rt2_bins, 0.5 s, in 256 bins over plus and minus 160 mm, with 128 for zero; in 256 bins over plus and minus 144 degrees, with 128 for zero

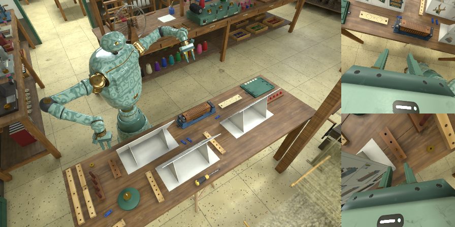R 269 -498 172, 14 -18 -97, -81 -59 -1, 32. L 460 395 362, 50 -28 -82, -50 -86 -1, 50. Base. Camera 1042 -882 1279, -36 56 -74, 87 48 -6

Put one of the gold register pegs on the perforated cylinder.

0 116 116 74 121 123 158 181 128 128 128 128 128 128 138 128 128 128
